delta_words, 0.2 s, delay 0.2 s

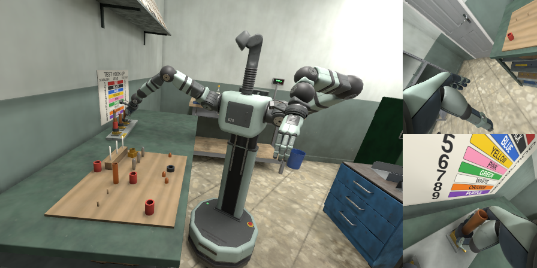R -499 391 1237, -28 95 -15, -45 1 89, 29, tips 12 18 105, 21 59 105, 4 59 105, -8 34 48. L 272 213 515, 0 100 0, 50 0 86, 81, tips 13 10 103, 18 -89 104, 3 -89 105, -11 -90 102. Base. Camera 455, 4 34 94, 99 -11 0

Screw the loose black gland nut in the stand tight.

R down 1 near 1 cw 38 close 15t503515497i499493499m500494498r500502498 L right 0 B500500500
